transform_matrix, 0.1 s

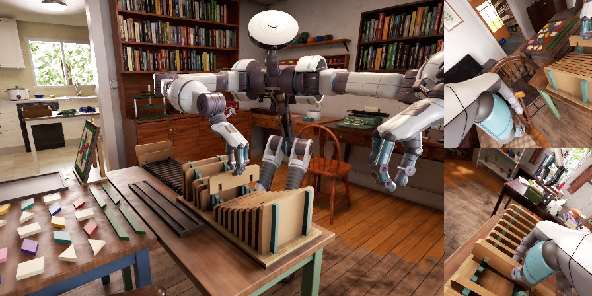R 695 148 173, 0 -1 -100, 29 96 -1, 8, tips 20 45 154, 30 74 155, 5 73 155. L 805 616 279, 0 0 -100, -76 65 0, 17, tips 19 -40 153, 30 -78 155, 6 -78 155. Base. Camera 1430 637 487, -77 -58 -26, -59 80 -1
right matrix: -0.956 0.293 -0.005 0.695 0.293 0.956 -0.010 0.148 0.002 -0.011 -1.000 0.173; gripper: 0.008; thumb: 0.020 0.045 0.154; index: 0.030 0.074 0.155; middle: 0.005 0.073 0.155
left matrix: -0.647 -0.762 -0.004 0.805 -0.762 0.647 0.001 0.616 0.001 0.004 -1.000 0.279; gripper: 0.017; thumb: 0.019 -0.040 0.153; index: 0.030 -0.078 0.155; middle: 0.006 -0.078 0.155
base: 0.000 0.000 0.000

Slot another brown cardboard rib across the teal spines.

right matrix: -0.956 0.294 0.001 0.696 0.294 0.956 -0.005 0.148 -0.003 -0.005 -1.000 0.166; gripper: 0.000; thumb: 0.021 0.059 0.150; index: 0.030 0.066 0.152; middle: 0.006 0.065 0.152
left matrix: -0.648 -0.762 -0.003 0.805 -0.762 0.648 0.001 0.616 0.001 0.003 -1.000 0.280
